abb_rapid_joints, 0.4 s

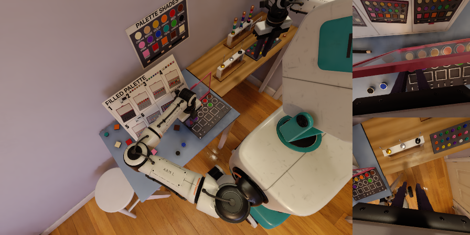R joints 119 67 -98 108 -73 104 -114, 399 -340 232, 0 0 -100, -41 -91 0, 30. L joints 86 30 -95 106 85 -84 81, 419 96 32, 0 0 -100, 9 -100 0, 25. Torso joints 280. Base. Camera 115 289 857, 41 -16 -90, -60 -79 -13
T_ROB_R: MoveAbsJ [119.3,67.3,-98.1,107.8,-73.0,104.5,-113.6], vmax, fine, tool0;
T_ROB_R: g_MoveTo 29.7;
T_ROB_L: MoveAbsJ [85.9,30.2,-94.9,105.6,84.8,-84.4,81.1], vmax, fine, tool0;
T_ROB_L: g_MoveTo 24.9;
Set_torso [279.7];
Set_base [0.0,0.0,0.0];

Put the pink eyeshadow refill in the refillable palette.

T_ROB_L: MoveAbsJ [85.9,30.1,-94.9,105.7,84.7,-84.4,81.3], vmax, fine, tool0;
T_ROB_L: g_MoveTo 39.9;
